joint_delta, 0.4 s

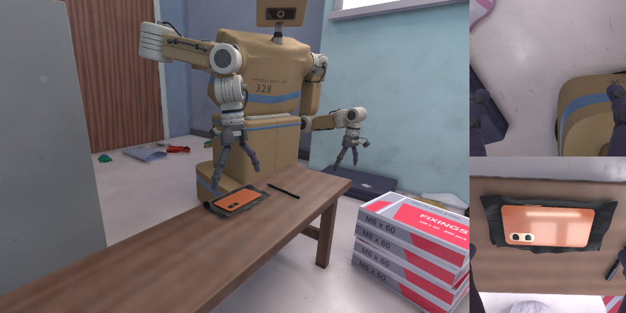R joints 124 63 -111 111 -70 -4 31, 453 -392 392, 13 4 -99, -26 97 0, 126, tips 0 -86 140, 0 85 140. L joints 16 -1 1 120 -2 -115 90, 341 280 272, -6 0 -100, 0 -100 0, 126, tips 0 75 146, 0 -74 147. Torso joints 19. Camera 980 -738 646, -81 51 -29, 53 85 1

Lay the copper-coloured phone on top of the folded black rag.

R629494455526455574531500t500500500i500501500 L500500500501500499500500
